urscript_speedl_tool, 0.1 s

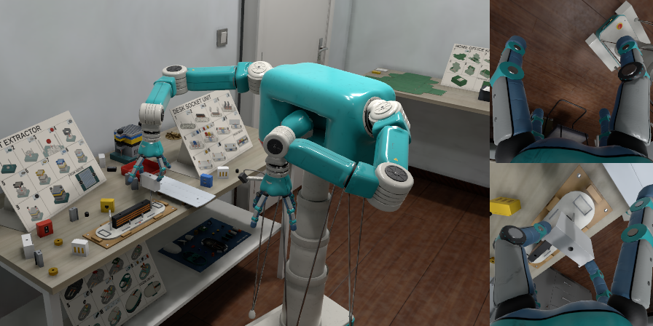R -287 767 1559, -4 100 -6, 82 0 -58, 65, tips 0 -41 123, 90 0 114, 0 37 123, -90 0 113. L 108 695 1195, 0 100 0, -66 0 76, 126, tips 0 73 123, 73 0 123, 0 -73 123, -73 0 123. Base. Camera 912, 2 41 91, 100 -4 0

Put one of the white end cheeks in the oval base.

speedl(in_tool([0.001, 0.000, 0.035, 0.00, 0.00, 0.00]), a=5) # right
rq_move(154) # right
set_thumb([0.000, 0.000, 0.000]) # right
set_index([0.000, 0.000, 0.000]) # right
set_middle([0.000, 0.000, 0.000]) # right
set_ring([0.025, 0.000, 0.010]) # right
speedl(in_tool([0.000, 0.000, 0.000, 0.00, 0.00, 0.00]), a=5) # left
rq_move(0) # left
set_thumb([0.000, 0.000, 0.000]) # left
set_index([0.000, 0.000, 0.000]) # left
set_middle([0.000, 0.000, 0.000]) # left
set_ring([0.000, 0.000, 0.000]) # left
set_base([0.000, 0.000, 0.00])
